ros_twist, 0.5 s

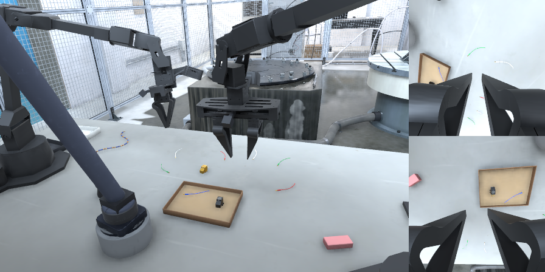R 188 -155 975, 4 -2 -100, -19 98 -3, 32. L 271 97 965, -12 -16 -98, 83 52 -19, 14. Camera -251 -371 1240, 75 51 -42, 53 -84 -7

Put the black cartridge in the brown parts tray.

finished: true
